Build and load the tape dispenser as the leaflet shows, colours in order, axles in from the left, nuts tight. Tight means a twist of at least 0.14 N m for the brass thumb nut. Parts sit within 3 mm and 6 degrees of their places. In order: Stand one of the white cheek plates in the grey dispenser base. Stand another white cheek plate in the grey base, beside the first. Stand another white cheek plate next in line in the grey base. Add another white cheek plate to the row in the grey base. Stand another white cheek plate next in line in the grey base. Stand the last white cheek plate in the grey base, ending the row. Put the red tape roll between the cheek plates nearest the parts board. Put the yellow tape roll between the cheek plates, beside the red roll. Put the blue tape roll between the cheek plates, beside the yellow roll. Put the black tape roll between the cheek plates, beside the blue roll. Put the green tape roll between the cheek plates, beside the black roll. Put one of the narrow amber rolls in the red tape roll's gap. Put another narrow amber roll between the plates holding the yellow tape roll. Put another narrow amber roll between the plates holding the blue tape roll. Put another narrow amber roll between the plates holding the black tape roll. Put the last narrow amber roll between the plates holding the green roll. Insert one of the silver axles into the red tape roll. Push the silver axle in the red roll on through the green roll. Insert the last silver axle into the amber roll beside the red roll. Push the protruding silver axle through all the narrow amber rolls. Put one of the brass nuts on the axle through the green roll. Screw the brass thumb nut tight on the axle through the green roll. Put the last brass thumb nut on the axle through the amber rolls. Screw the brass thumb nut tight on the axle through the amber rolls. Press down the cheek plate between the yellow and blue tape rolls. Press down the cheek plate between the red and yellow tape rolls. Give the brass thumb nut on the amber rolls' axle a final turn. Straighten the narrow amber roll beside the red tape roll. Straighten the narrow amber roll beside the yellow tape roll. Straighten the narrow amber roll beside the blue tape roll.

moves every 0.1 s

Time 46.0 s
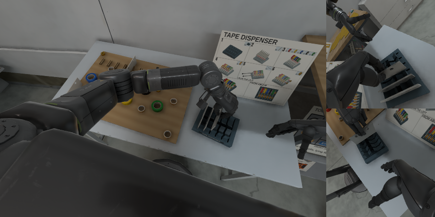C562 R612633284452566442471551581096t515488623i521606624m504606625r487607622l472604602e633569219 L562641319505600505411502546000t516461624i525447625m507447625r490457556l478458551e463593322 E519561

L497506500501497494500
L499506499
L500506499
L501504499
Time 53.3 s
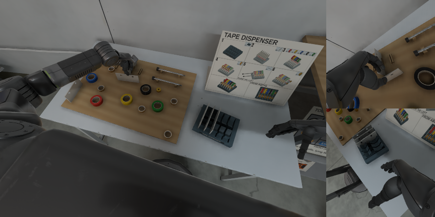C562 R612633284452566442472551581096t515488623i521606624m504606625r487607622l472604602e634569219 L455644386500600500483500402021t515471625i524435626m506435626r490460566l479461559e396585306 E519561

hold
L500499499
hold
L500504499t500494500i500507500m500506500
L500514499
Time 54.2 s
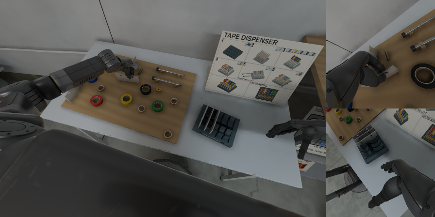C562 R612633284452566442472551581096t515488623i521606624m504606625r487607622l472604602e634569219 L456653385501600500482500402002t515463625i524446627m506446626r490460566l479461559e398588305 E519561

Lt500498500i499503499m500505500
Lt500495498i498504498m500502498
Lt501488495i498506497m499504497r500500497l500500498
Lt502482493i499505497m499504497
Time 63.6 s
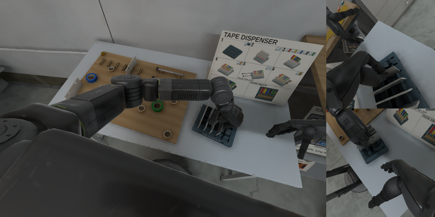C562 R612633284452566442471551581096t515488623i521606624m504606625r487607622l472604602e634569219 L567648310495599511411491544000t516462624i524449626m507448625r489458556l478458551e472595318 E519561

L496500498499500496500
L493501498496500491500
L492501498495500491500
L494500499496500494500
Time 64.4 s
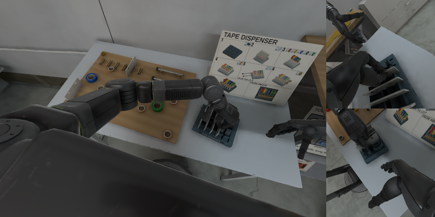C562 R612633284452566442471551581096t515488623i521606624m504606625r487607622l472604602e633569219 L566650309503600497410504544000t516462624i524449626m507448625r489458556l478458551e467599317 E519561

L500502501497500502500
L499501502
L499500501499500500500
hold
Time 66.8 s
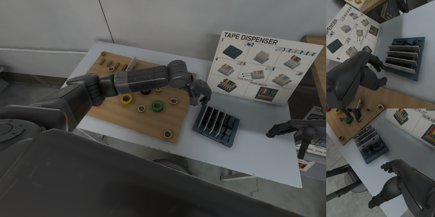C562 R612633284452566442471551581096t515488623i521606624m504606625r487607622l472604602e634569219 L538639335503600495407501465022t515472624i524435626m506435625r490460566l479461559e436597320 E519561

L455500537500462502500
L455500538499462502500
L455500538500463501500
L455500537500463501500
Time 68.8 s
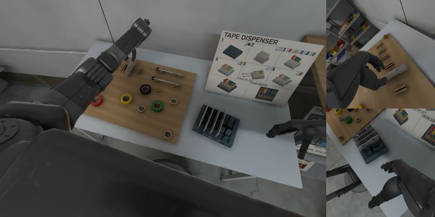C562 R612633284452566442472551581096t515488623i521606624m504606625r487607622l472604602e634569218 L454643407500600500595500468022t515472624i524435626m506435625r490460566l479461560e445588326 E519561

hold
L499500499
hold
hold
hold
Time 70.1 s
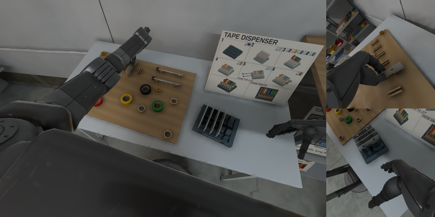C562 R612633284452566442471551581096t515488623i521606624m504606625r487607622l472604602e634569218 L454653408500600500595500468001t515463625i524447626m506446626r490460566l479461560e451588326 E519561

Lt501492497i499505498m500502498
Lt501486495i499507497m499503497r500500497l500500497
Lt502481493i498509496m499505496
Lt502483494r500500497l501500497
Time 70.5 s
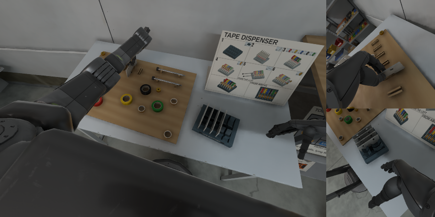C562 R612633284452566442471551581096t515488623i521606624m504606625r487607622l472604602e634569218 L454653408500600500595500468000t515461624i524447626m506447625r490460563l479461557e451588326 E519561

Lr500500497l501499498
L499498499l501499498
L499491499r500500497l500500498
L499481499r500500497l500500498
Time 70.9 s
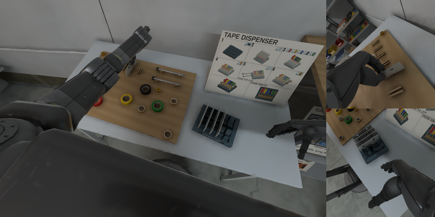C562 R612633284452566442471551581096t515488623i521606624m504606625r487607622l472604602e634569218 L454651408500600500595500468000t515461624i524447625m506447625r490460560l479460554e450589326 E519561

L499467500e485494503
L500457498500501500500r500499498l500499498
L508459493500506500500
L518468485500514500500
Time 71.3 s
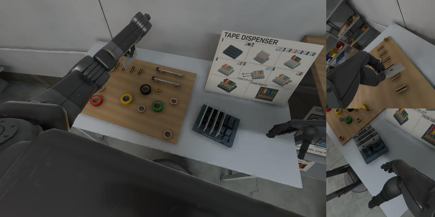C562 R612633284452566442471551581096t515488623i521606624m504606625r487607622l472604602e634569218 L457635406500600501593500463000t515461624i524448625m506446625r490459558l479459552e443587327 E519561

L529483475500524500500r500499499l500499499
L539493467500532501500
L544499463500535501500e478515485
L546500463500536501500r500499499l500500499e481511487
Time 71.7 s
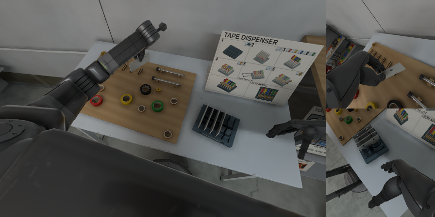C562 R612633284452566442471551581096t515488623i521606624m504606625r487607622l472604602e634569219 L473632393499600502567502426000t515461624i524448625m506446625r490459557l478458551e433594321 E519561

L546500462499537500500e485508490
L545500463499536500500e489507491
L546500463500537500500t502484494r499499499e492505493
L546500463500537501500e494503496
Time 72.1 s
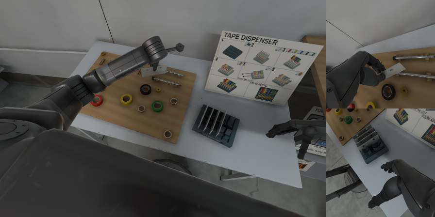C562 R612633284452566442471551581096t515488623i521606624m504606625r487607622l472604602e634569219 L492632378498600502521503402000t514461624i524448625m506446625r490458556l478458551e428597317 E519561

L545499463500536501500
L545498464500536500500
L546499463500537500500
L546499463500536500500
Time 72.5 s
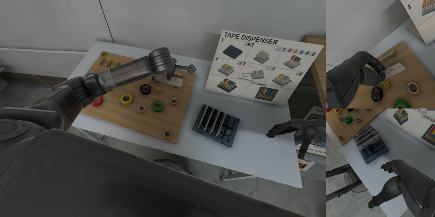C562 R612633284452566442471551581096t515488623i521606624m504606625r487607622l472604602e634569219 L511632362498600504469503405000t514461624i524448625m506446625r490457556l478458551e428598317 E519561

L546499463500536500500e510497505
L545498464500536500500
L545498464500536500500
L545499464500537500500
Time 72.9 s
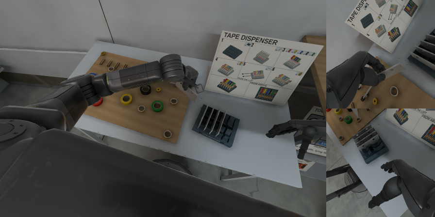C562 R612633284452566442471551581096t515488623i521606624m504606625r487607622l472604602e634569219 L530632347499600505426502433000t514461624i524448625m506446625r490457556l478458551e433597319 E519561

L545499464500537500500
L546498464500536500500
L545498465500535500500
L546498464500536500500
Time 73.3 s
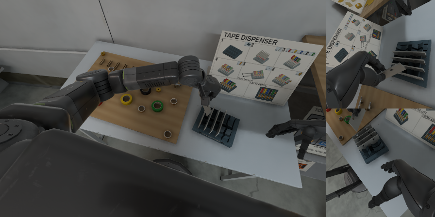C562 R612633284452566442471551581096t515488623i521606624m504606625r487607622l472604602e634569219 L549632332500600505402501479000t514461624i524448625m506446625r490457556l478458551e446595323 E519561

L545498464500536500500
L545498464500536500500
L544499465500535500500
L540502468500532500500
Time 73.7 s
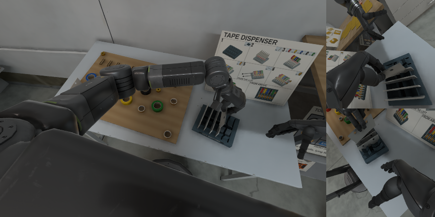C562 R612633284452566442471551581096t515488623i521606624m504606625r487607622l472604602e634569219 L568632317502600505405500530000t514461624i524448625m506446625r490457556l478458551e465590324 E519561

L529510476500524500500
L516517486500514500500
L506519493500506500500
L501514498
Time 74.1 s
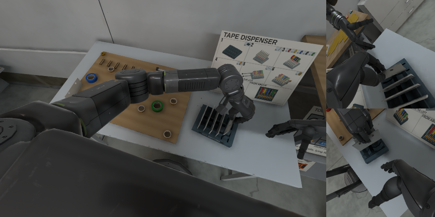C562 R612633284452566442471551581096t515488623i521606624m504606625r487607622l472604602e633569219 L575639312502600504412500547000t514461624i524448625m506446625r490457556l478458551e476591320 E519561

L499507500
hold
L499499499
hold
hold
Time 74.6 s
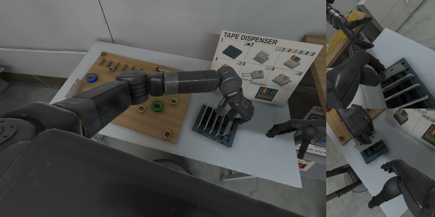C562 R612633284452566442471551581096t515488623i521606624m504606625r487607622l472604602e633569219 L575640312502600504412500547000t514461624i524448625m506446625r490457556l478458551e476592319 E519561

L498501499500496498500
L498503499499493497500
L498505499499494498500e495504500
L499505499
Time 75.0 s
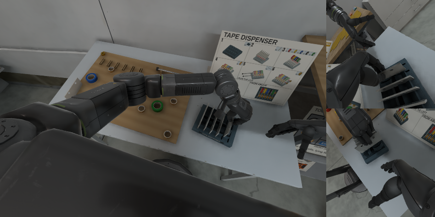C562 R612633284452566442471551581096t515488623i521606624m504606625r487607622l472604602e634569219 L575642311504600504409503540000t514461624i524448625m506446625r490457556l478458551e474593319 E519561

L500505499
L501504499
L498503499
L496503501
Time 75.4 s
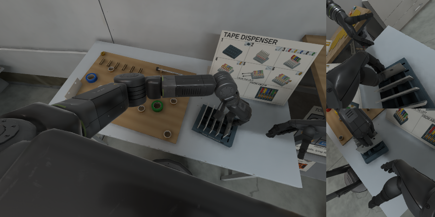C562 R612633284452566442471551581096t515488623i521606624m504606625r487607622l472604602e633569219 L575644311504600504409503540000t514461624i524448625m506446625r490457556l478458551e474594319 E519561

L496504501
L499504499501500499500
L500504498
L500504498
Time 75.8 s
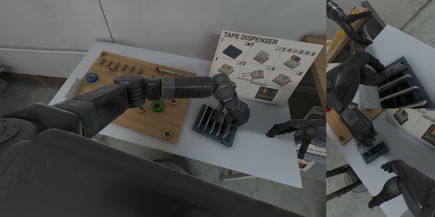C562 R612633284452566442471551581096t515488623i521606624m504606625r487607622l472604602e633569219 L575646311505600504409503540000t514461624i524448625m506446625r490457556l478458551e474595318 E519561

hold
hold
L499499500
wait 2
L498499499501499498500
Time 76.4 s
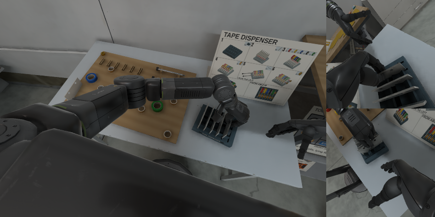C562 R612633284452566442471551581096t515488623i521606624m504606625r487607622l472604602e633569219 L575647311505600504409503540000t514461624i524448625m506446625r490457556l478458551e474595318 E519561

L498499499502499497500
L498501499502499498500
L499501498502500500500
L500501498503500503500
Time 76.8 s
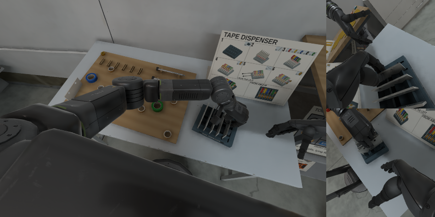C562 R612633284452566442471551581096t515488623i521606624m504606625r487607622l472604602e634569219 L575647311507599507408504539000t514461624i524448625m506446625r490457556l478458551e472596317 E519561

L502500498503500505500
L503500499503500506500
L502500499504500505500
L501500498504500505500e511491501
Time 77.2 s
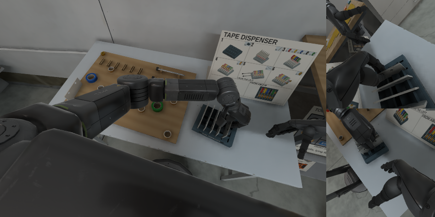C562 R612633284452566442471551581096t515488623i521606624m504606625r487607622l472604602e633569219 L576648311500599512408495539000t514461624i524448625m506446625r490457556l478458551e477594317 E519561

L500500498503500504500
L500500498502500504500e510489503
hold
L496500499498500496500
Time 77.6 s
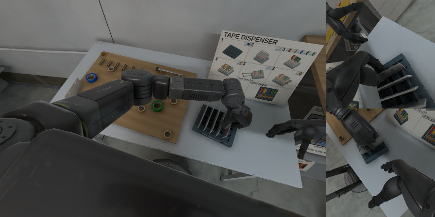C562 R612633284452566442471551581096t515488623i521606624m504606625r487607622l472604602e633569219 L576648311494599515409489539000t514461624i524448625m506446625r490457556l478458551e480590318 E519561

L493500498495500491500e481508503
L491501498495500491500
L493500499496500494500
L497501500494500499500
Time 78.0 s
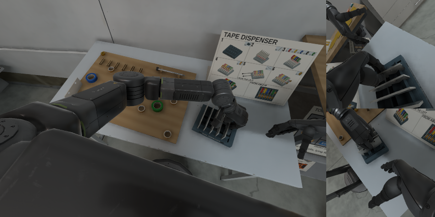C562 R612633284452566442471551581096t515488623i521606624m504606625r487607622l472604602e634569219 L574649310505599509408501539000t514461624i524448625m506446625r490457556l478458551e473594319 E519561

L501502502492500503500
L501503502493500504500
L500503502496500502500
L499502502497500501500
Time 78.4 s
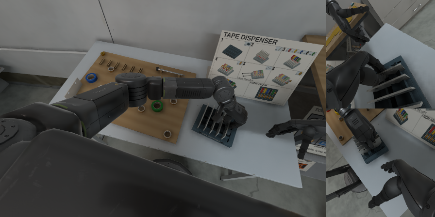C562 R612633284452565442471551581096t515488623i521606624m504606625r487607622l472604602e633569219 L574651311501600500408501539000t514461624i524448625m506446625r490457556l478458551e475594318 E519561

L500502501498500501500
hold
hold
hold
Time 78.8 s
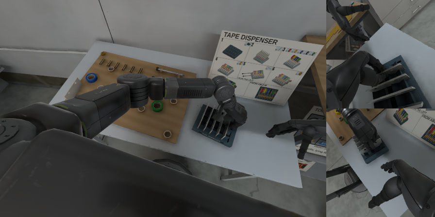C562 R612633284452566442471551581096t515488623i521606624m504606625r487607622l472604602e633569219 L574651311500600498408501539000t514461624i524448625m506446625r490457556l478458551e476594318 E519561

hold
L498501500t502488496i498507498m500505498
L498503500t501496499i499502499m500502499
L499503500t500501500i500499500m500499500
Lt500501500
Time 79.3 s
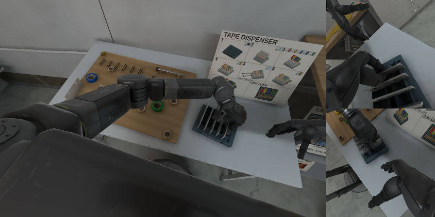C562 R612633284452566442471551581096t515488623i521606624m504606625r487607622l472604602e634569219 L574652311500600498408501539001t514462625i524447626m506445625r490457556l478458551e476594317 E519561

Lt500502500i500498500m500498500
L499499500t500502500i500497500m500497500
L499495499t500505500i501491500m500494500r500501501l500501501
L499489499t501507500i500489500m500492500r501503503
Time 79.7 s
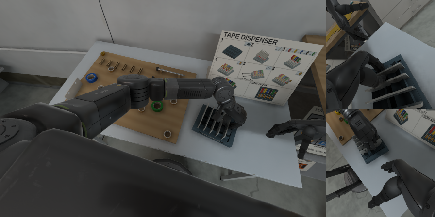C562 R612633284452566442471551581096t515488623i521606624m504606625r487607622l472604602e633569219 L574652311500600498408501539008t514465625i524443625m506442625r490458556l478458551e476594317 E519561

L499483500i500492500r500502506l501502505
L497480500l501501504
L491474502500496500500r500500503l501501506
L482471504501490499500r500500502
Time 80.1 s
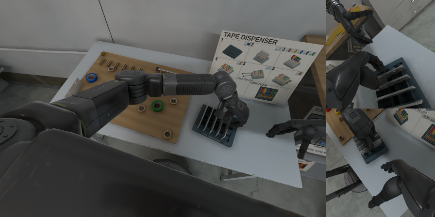C562 R612633284452565442471551581096t515488623i521606624m504606625r487607622l472604602e633569219 L573644312500600498407501537020t515471624i524435625m506436625r490460562l478460556e474591320 E519561

L464478509502480497500r500500502l500501504
L449488513503471496500r500500502l500500502
L439495516503465496500r500500502
L438497516503464495500r500500502
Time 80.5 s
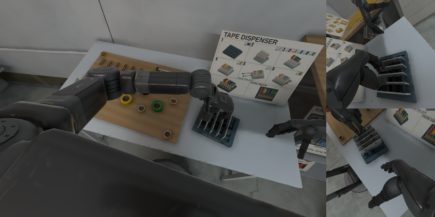C562 R612633284452565442471551581096t515488623i521606624m504606625r487607622l472604602e634569219 L555638317505600503400505501020t515471625i524435625m506436625r490460564l478461559e450594323 E519561

L437498516503463496500r500500502
L437498516503463496500
L437498517503463496500
L437499517504463496500
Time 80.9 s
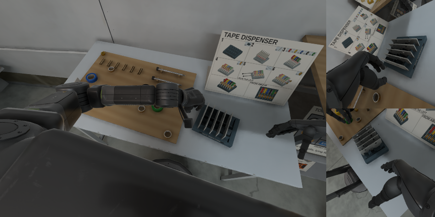C562 R612633284452566442471551581096t515488623i521606624m504606625r487607622l472604602e634569219 L530637325509599511414513451020t515471625i524435625m506436625r490460566l478461560e425601314 E519561

L437499517504462496500e459507471
L438499517503463497500e465503474
L438499518503463497500e469502475
L438500518504463497500e473501476
